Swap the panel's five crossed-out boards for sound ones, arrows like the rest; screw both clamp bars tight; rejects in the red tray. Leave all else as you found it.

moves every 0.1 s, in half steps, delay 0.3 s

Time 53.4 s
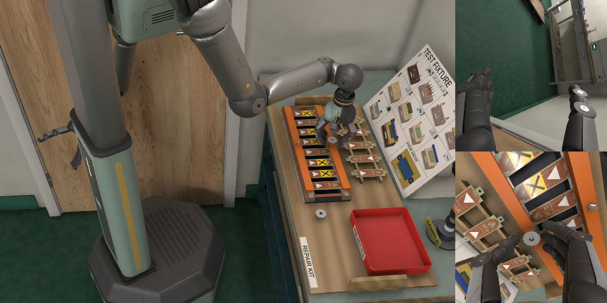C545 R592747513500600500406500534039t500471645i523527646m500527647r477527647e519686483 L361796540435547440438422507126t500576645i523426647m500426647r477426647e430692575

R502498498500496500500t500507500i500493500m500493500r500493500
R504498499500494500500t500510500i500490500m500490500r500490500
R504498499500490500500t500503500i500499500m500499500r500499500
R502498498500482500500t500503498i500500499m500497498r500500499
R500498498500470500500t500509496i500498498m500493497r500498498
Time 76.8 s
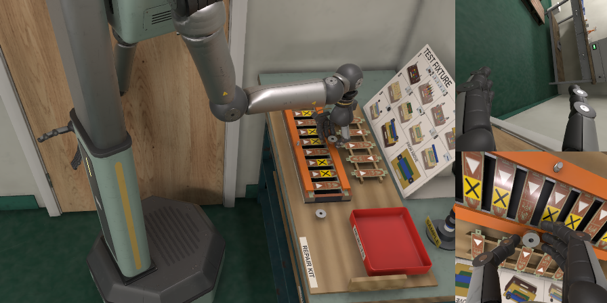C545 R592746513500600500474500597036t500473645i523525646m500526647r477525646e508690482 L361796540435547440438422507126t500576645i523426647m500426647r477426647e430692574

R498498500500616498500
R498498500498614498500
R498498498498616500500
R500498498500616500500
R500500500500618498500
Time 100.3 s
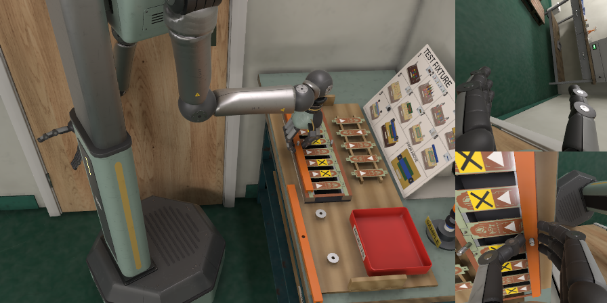C545 R565751510489599499401489492017t500483644i523518646m500518646r477517646e488692484 L361796540435547440438422507126t500576645i523426647m500426647r477426647e429692575

R498482500i500490497m500490497r500489497
R500476500
R500468500
R502462492500508500500
R504458480500522500500
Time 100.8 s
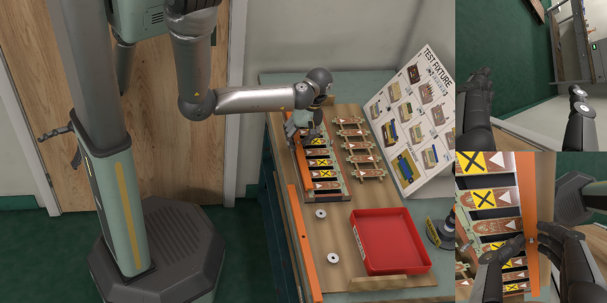C545 R565747510490599499401490492017t500483644i523517646m500517646r477517646e487691486 L361796540435547440438422507126t500576645i523426647m500426647r477426647e429692575

R513462458500546500500e497502495
R522474431500574500500e502504482
R528486412500592500500
R531494410500598498500
R531498408498600498500
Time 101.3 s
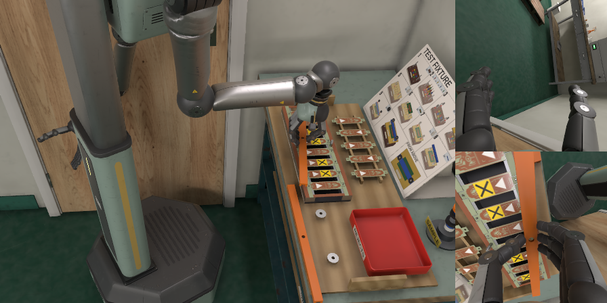C545 R568738501490599503404489526017t500483644i523517646m500517646r477517647e487691487 L361796540435547440438422507126t500576645i523426647m500426647r477426647e430692574

R529498408498600500500
R525496411498600500500
R518496412498598498500
R504496413498596498500
R490496412498598500500
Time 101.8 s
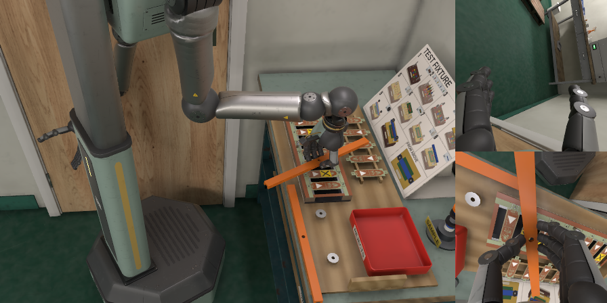C545 R577738477496599510467489594017t500483644i523517646m500517646r477517647e491692483 L361796540435547440438422507126t500576645i523426647m500426647r477426647e430692575

R479496412498600500500
R475496415498598498500
R473498415498600498500
R472498417500598500500
R474506419500594500500
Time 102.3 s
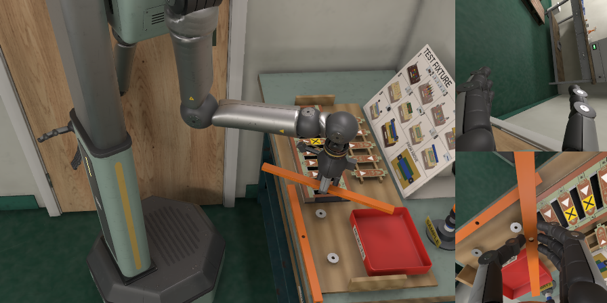C545 R575738452506599509557489582017t500483644i523517646m500517646r477517647e488692478 L361796540435547440438422507126t500576645i523426647m500426647r477426647e430692575

R477518426500588500500
R481528443498568500500
R490532469498534500500
R496526491498510500500
R498510500500502500500
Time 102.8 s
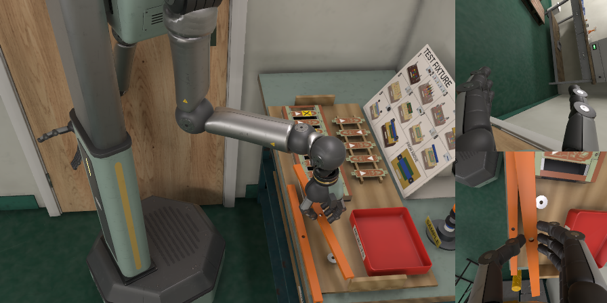C545 R569742432510599502599489513017t500483644i523517646m500517646r477517647e487692474 L361796540435547440438422507126t500576645i523426647m500426647r477426647e430692575

R498500502
hold
hold
hold
R478498499
R457504499498498500500
